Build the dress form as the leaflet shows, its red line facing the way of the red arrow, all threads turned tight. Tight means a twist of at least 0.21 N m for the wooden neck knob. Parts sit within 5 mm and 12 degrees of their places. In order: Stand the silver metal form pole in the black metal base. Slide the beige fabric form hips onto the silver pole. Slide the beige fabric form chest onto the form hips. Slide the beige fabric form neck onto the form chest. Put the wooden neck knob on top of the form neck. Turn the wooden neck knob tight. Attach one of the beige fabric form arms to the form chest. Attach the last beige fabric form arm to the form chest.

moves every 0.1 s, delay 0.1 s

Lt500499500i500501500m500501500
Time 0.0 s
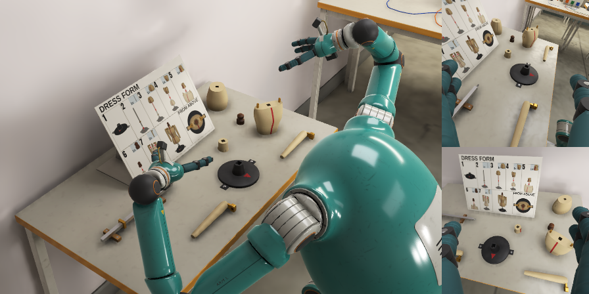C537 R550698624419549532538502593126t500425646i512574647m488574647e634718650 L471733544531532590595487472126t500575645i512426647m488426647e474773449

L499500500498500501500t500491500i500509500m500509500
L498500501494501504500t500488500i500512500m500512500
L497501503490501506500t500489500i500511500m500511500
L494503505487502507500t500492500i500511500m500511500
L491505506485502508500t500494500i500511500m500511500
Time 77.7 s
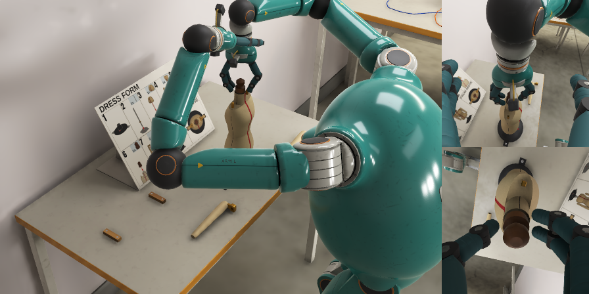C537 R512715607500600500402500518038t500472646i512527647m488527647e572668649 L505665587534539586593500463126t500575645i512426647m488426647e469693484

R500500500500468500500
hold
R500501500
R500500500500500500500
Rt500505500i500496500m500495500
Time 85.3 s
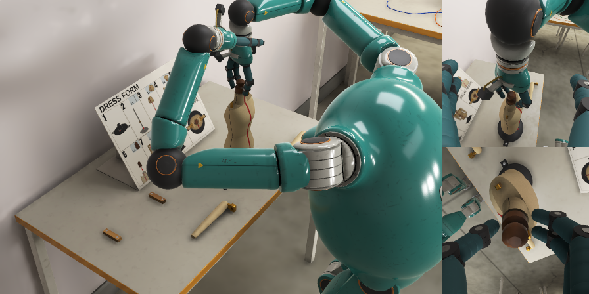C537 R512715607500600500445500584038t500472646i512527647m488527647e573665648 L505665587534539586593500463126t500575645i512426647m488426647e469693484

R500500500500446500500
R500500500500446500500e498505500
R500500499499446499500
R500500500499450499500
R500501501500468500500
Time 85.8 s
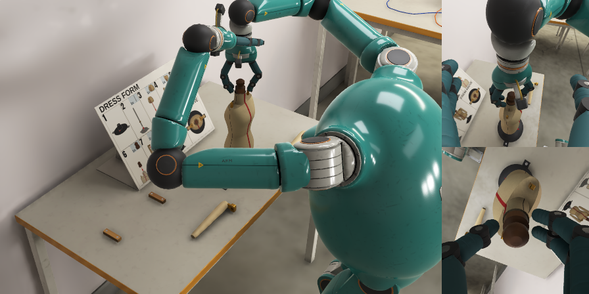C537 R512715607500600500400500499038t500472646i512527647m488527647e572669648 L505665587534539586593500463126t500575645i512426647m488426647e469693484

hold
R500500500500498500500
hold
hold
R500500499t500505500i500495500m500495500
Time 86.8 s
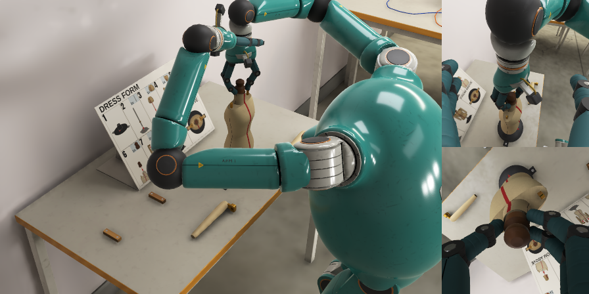C537 R512715607500600500404500472024t500479646i512520647m488520647e572670649 L505665587534539586593500463126t500575645i512426647m488426647e469693484

R500501500500501500500t500503499i500499499m500497499
R500501500500502500500t500511495i500493497m500491496
R500501500500503500500t500520491i500487495m500485494
R500500500500506500500t500525488i500482493m500481492
R500500501500514500500m500481492
R500500500501524500500t500523489
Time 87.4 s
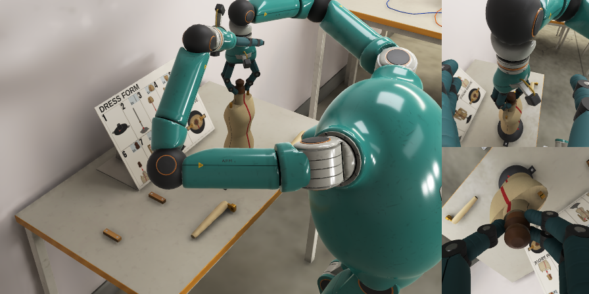C537 R512715607500600500403500477020t500482645i512518646m488519647e572670649 L505665587534539586593500463126t500575645i512426647m488426647e469693484

R500500500501537500500e502492499
R500500500500546500500
R501500501500551500500
R500500500501552500500
R500500500501552500500
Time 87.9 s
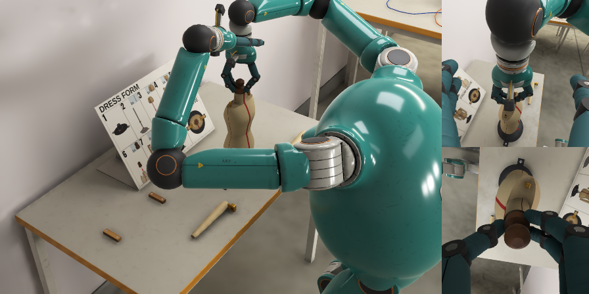C537 R512715607500600500411500545019t500482645i512518646m488519647e573667648 L505665587534539586593500463126t500575645i512426647m488426647e469693484

R500500500500551500500e503489498
R500500500500552500500
R500500500501553500500
R500500500501552500500
R501500501501552501500
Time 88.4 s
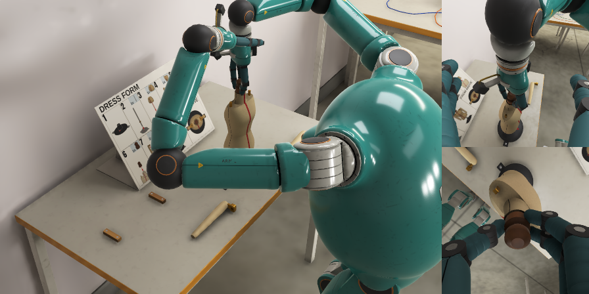C537 R512715607500600500486500599019t500482645i512518646m488519647e574663647 L505665587534539586593500463126t500575645i512426647m488426647e469693484

R501500501501552501500
R500500500500552500500
R500500500500553500500e502490497
R500500500501553500500
R500500500501552501500
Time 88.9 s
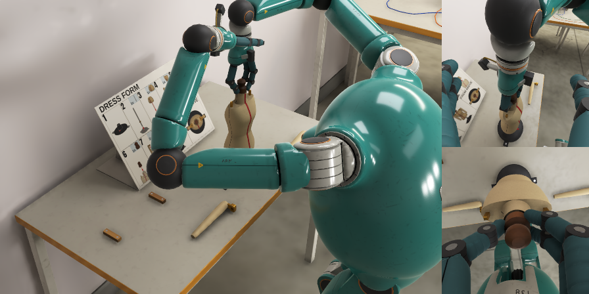C537 R512715607500600500574500567019t500482645i512518646m488519647e575659646 L505665587534539586593500463126t500575645i512426647m488426647e469693484

R500500500501552501500
R501500500500552500500e503489496
R500500500500552500500
R500500500501552501500
R500500500501551500500
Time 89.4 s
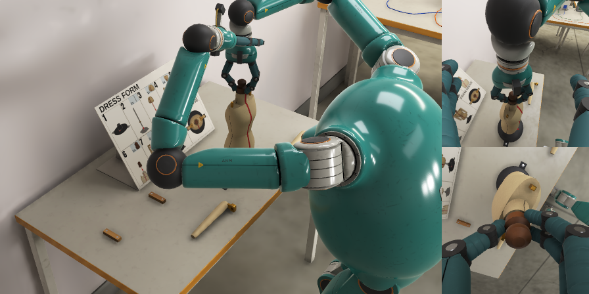C537 R512715607500600500597500477019t500482645i512518646m488519647e576653644 L505665587534539586593500463126t500575645i512426647m488426647e469693484

R500500500500552500500
R500500500501552501500
R501500500501553501500e502487494
R500500500501552500500
R500500500501552500500
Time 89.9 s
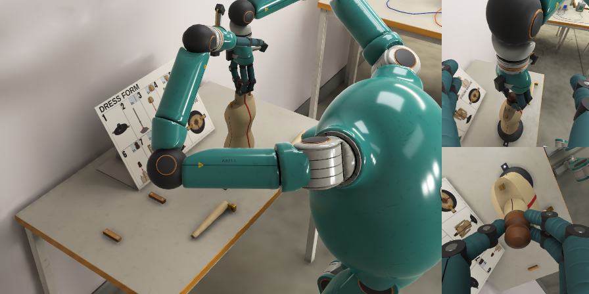C537 R512715607500600500536500407019t500482645i512518646m488519647e577649642 L505665587534539586593500463126t500575645i512426647m488426647e469693484

R500500500501553501500
R500500500501552501500
R500500501501549500500e502488492
R500500501501531500500
R500500500500512500500
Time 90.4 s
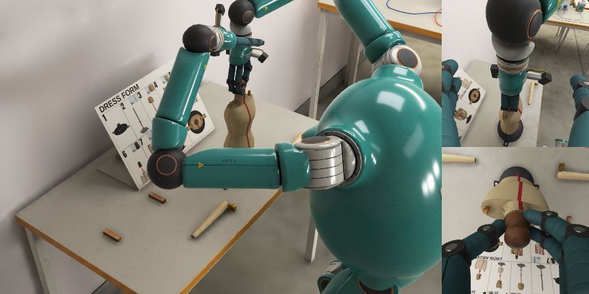C537 R512715607500600500446500416019t500482645i512517646m488519647e578643639 L505665587534539586593500463126t500575645i512426647m488426647e469693484

R500500500500502500500t500523490i500484494m500479492
hold
R500500500501499500500t500517493i500488496m500484494
R500500500501497500500t500506498i500496499m500495498
R500500500500491500500t500499500i500501500m500501500
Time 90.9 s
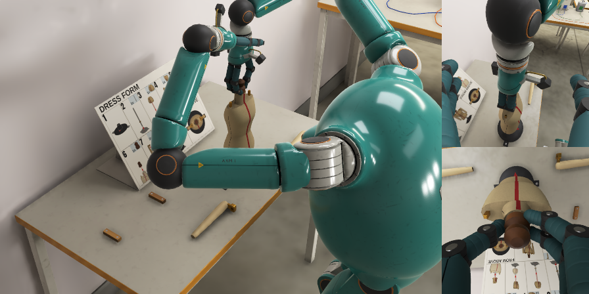C537 R512715607500600500438500422020t500481645i512517646m488519647e578642638 L505665587534539586593500463126t500575645i512426647m488426647e469693484

R500500500500474500500t500498500i500502500m500503500
R500500500500457500500t500497500i500503500m500504500
R500500500500448499500t500497500i500504500m500504500
R500500500499447499500t500493499i500506500m500506499
R500500499499448499500t500495500m500504500e498508504
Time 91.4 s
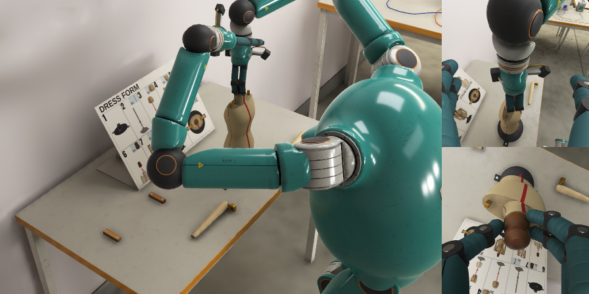C537 R512715607500600500490500401028t500477646i512521646m488523647e578646641 L505665587534539586593500463126t500575645i512426647m488426647e469693484

R500500500500448500500i500504500
R500500499500447500500
R500500500499447500500
R499500500499448499500
R500500500499448499500e499508504
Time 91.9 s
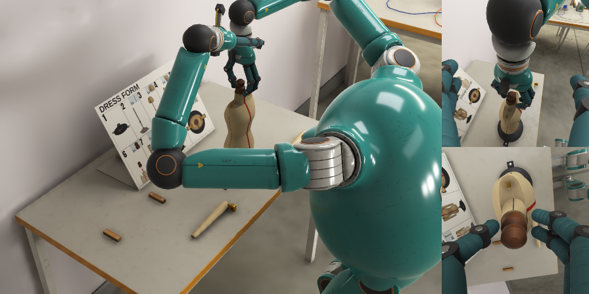C537 R512715607500600500577500436037t500472646i512527646m488527647e577652644 L505665587534539586593500463126t500575645i512426647m488426647e469693484

R500501500499447500500
R500500500500447500500
R500500500500447500500
R500500499499448500500e497508502
R500501500499447499500
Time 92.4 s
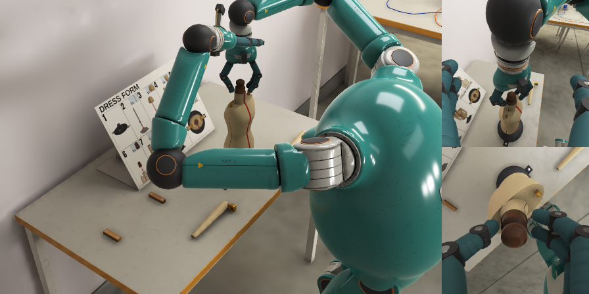C537 R512715607500600500596500528037t500472646i512527646m488527647e575657646 L505665587534539586593500463126t500575645i512426647m488426647e469693484

R500500500500447500500
R500501500499447500500
R500499500499447500500e499506502
R500500500500448499500
R500500500500448499500
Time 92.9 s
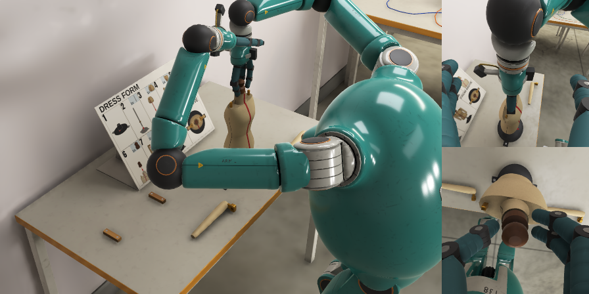C537 R512715607500600500529500596037t500472646i512527646m488527647e574662647 L505665587534539586593500463126t500575645i512426647m488426647e469693484

R500501500499447499500
R499500500499447500500e499506502
R500500500499447500500
R500499500499447500500
R500499499499447500500
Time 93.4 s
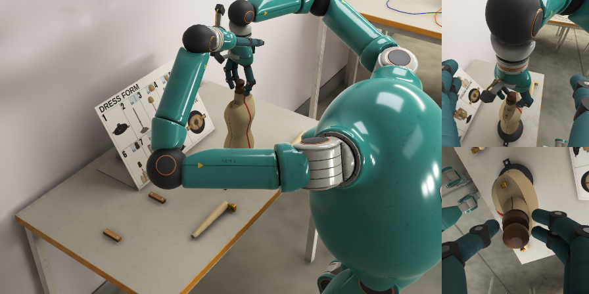C537 R512715607500600500437500578037t500472646i512527646m488527647e573666648 L505665587534539586593500463126t500575645i512426647m488426647e469693484

R500501500500447500500e498505500
R500501500500447500500
R500499500500450499500
R500495500500462499500
R500489500500476500500
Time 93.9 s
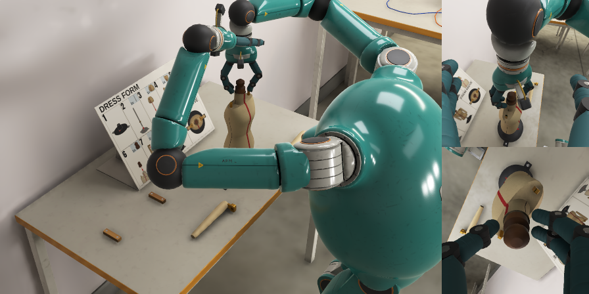C537 R512715607500600500400500492037t500472646i512527646m488527647e572669649 L505665587534539586593500463126t500575645i512426647m488426647e469693484

R500492500500489500500
R500497500500496500500
hold
hold
Rt500504500i500497501m500495500
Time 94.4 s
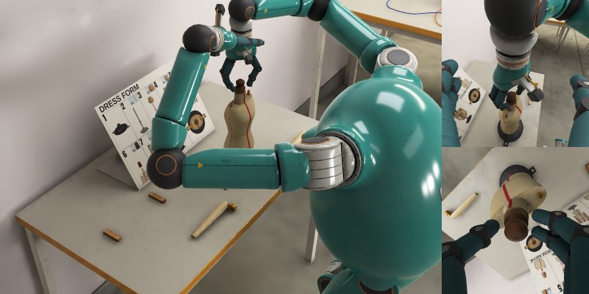C537 R512712607500600500405500470037t500472646i512527646m488527647e572669648 L505665587534539586593500463126t500575645i512426647m488426647e469693484

R500500501500501500500t500505500i500496501
Rt500505500i500495500m500494500
Rt500505500i500494500m500494500
Rt500505500i500494500m500494500
Rt500505500i500495500m500494500
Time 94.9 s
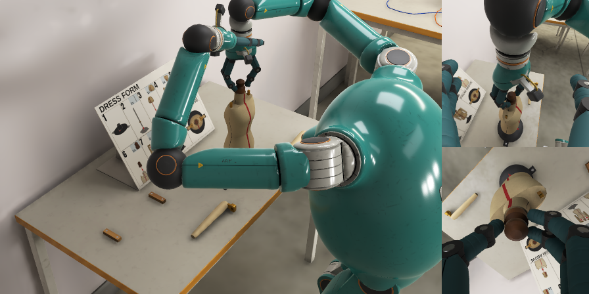C537 R512712607500600500404500471024t500479646i512521647m488520647e572669648 L505665587534539586593500463126t500575645i512426647m488426647e469693484

R499500500500501500500t500505500i500494500m500494500
Rt500500499i500494500m500500499
R500501500500501500500t500505498i500496499m500495498
R500501500500501500500t500515494i500491496m500489496
R500500500500503500500t500519492i500489495m500487495
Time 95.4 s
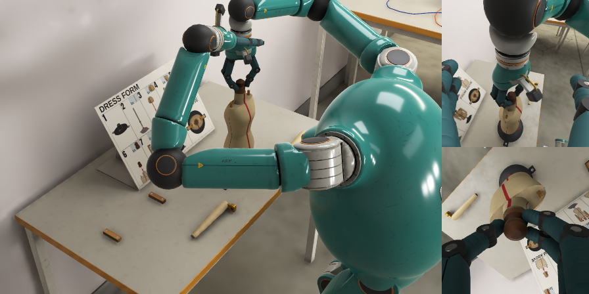C537 R512712607500600500404500472018t500481646i512516647m488516646e572669648 L505665587534539586593500463126t500575645i512426647m488426647e469693484

R500500500500506500500
R500500500500514500500t500517493i500488495
R501500500500524500500
R501500500500537500500e502492499
R500500500501548500500
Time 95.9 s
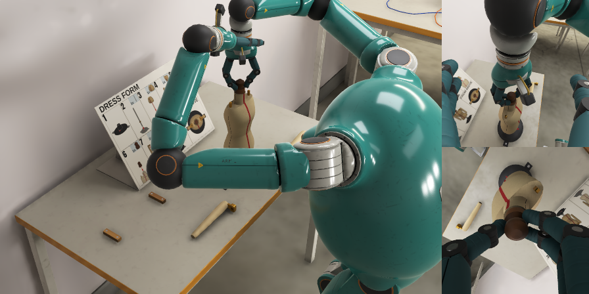C537 R512712607499600500400499500016t500482645i512516647m488515646e572669648 L505665587534539586593500463126t500575645i512426647m488426647e469693484

R500500500500553500500
R500500500500553500500
R500500500500554500500
R500500500500554500500e502489497
R500500500500554500500
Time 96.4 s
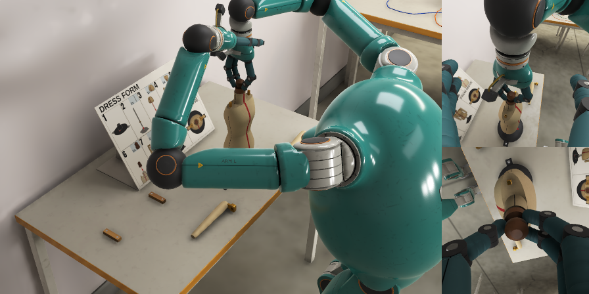C537 R512712607500600500444500583016t500482645i512516647m488515646e573665648 L505665587534539586593500463126t500575645i512426647m488426647e469693484

R500500500501554500500
R500500500501554500500
R500500500500554500500
R500500500500554501500e504490498
R500500501501554501500
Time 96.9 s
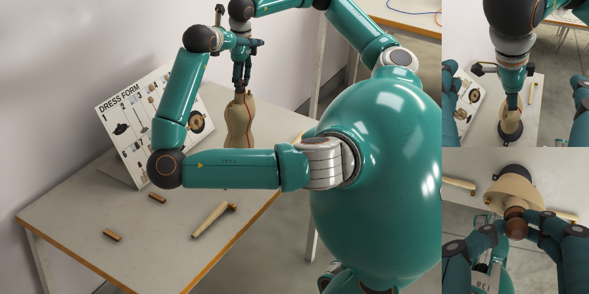C537 R512712607500600500540500592016t500482645i512516646m488515646e574660646 L505665587534539586593500463126t500575645i512426647m488426647e469693484

R500500500501554500500
R500500500500554500500
R500500500500554501500e504489497
R501500501501554501500
R501500500501553500500
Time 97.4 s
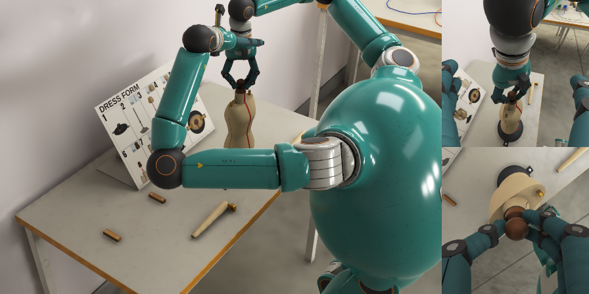C537 R512712607500600500599500515016t500483645i512516647m488516646e576655645 L505665587534539586593500463126t500575645i512426647m488426647e469693484

R500501500501551500500
R499503500500540500500
R500505500500527500500t500518493i500487495m500487496
R501506501501520500500t500520491i500485494m500485495
R501507501501518500500t500522490i500483493m500484494
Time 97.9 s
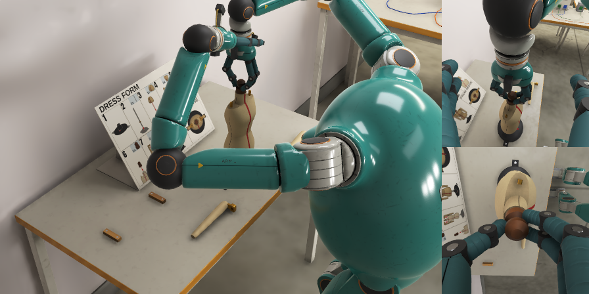C537 R512712607500600500584500446016t500483645i512516646m488516646e577651643 L505665587534539586593500463126t500575645i512426647m488426647e469693484

R500507501500511500500t500523489m500483493
hold
R500507501m500483494
hold
R500507501501502500500e500498499
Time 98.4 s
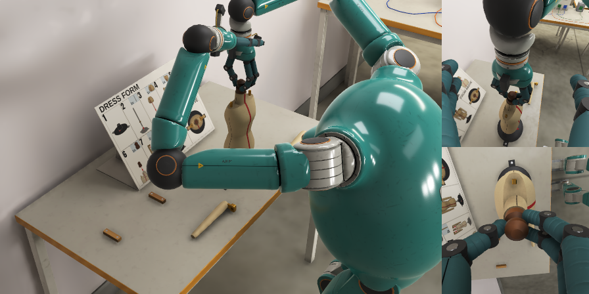C537 R512712607500600499576500435016t500483645i512516646m488515646e577650643 L505665587534539586593500463126t500575645i512426647m488426647e469693484

R500507501501515500500
R501507501501530500500
R501507501501536500500
R501507501501538500500
R500507501501538500500
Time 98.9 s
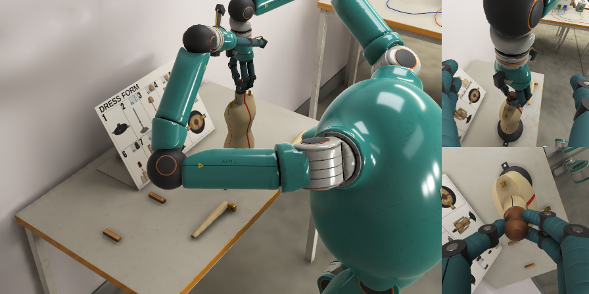C537 R512712607500600499543499410016t500483645i512516646m488516646e578648642 L505665587534539586593500463126t500575645i512426647m488426647e469693484

R501507501501535500500
R501507500501522500500
R501507501501509499500
hold
hold
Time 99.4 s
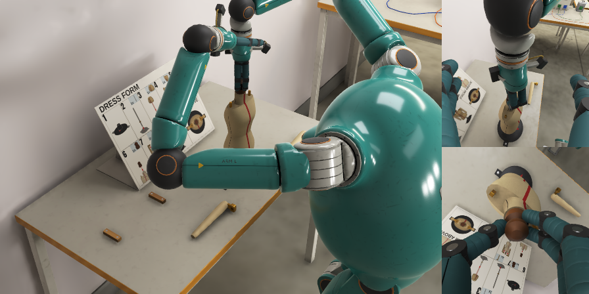C537 R512712607499600499503499400016t500483645i512516646m488516646e578646641 L506665587534539586593500463126t500575645i512426647m488426647e469693484

R500507500502512499500e499497497
R501507500502524499500e499493494
R501507501501529500500
R500507501501528500500
R499507501501518499500i500486494m500481493
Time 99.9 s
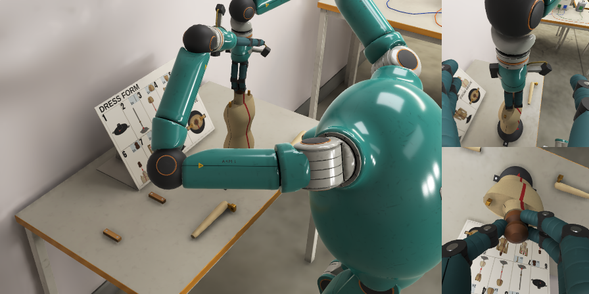C537 R512712607499600499466499406015t500483645i512513646m488517646e579643639 L506665587534539586593500463126t500575645i512426647m488426647e469693484

hold
Ri500488495m500479493
hold
R500506502t500517493i500491497m500484495
R500503502501497499500t500506498i500497499m500494499
R500500502501491499500t500499500i500501500m500501500
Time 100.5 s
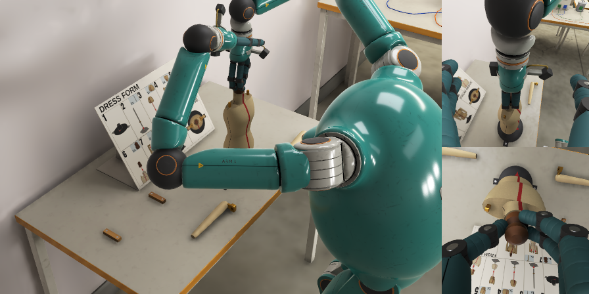C537 R512712607499600499461499408015t500483645i512512645m488518646e579643639 L506665587534539586593500463126t500575645i512426647m488426647e469693484

R500500501500475499500t500498500i500502500m500502500
R500500500500460499500t500497500i500504500m500503500
R500500500500454500500t500497500i500505500m500504500
R500500499500452500500t500491500i500512501m500508500e498507504
R500501499500452499500t500493500m500506500
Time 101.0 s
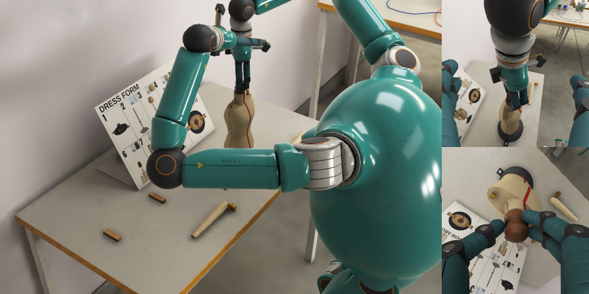C537 R512712607499600500519500402024t500478645i512517646m488522647e578646641 L505665587534539586593500463126t500575645i512426647m488426647e469693484

R500501499500452499500
R500502501499452499500i500504500
R499500500499455500500
R499500500500472500500i500501500
R500500500500490500500
